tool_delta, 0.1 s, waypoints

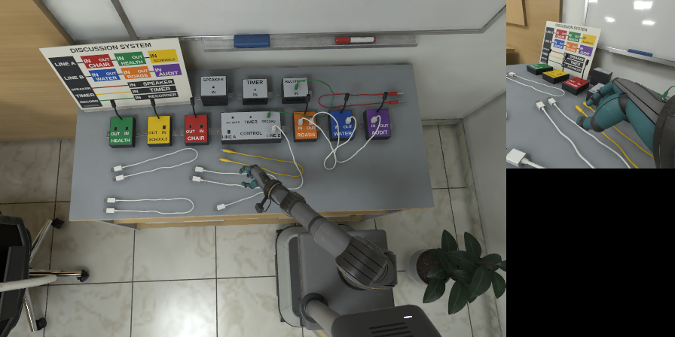R -15 1171 247, -63 78 4, -20 -22 95, 15, tips 13 20 104, 13 58 105, 5 37 62. Base. Camera 1280, 2 97 23, 100 -2 0

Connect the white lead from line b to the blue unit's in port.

R506433553525521508501t500500500i500500500m500500500 B500499500
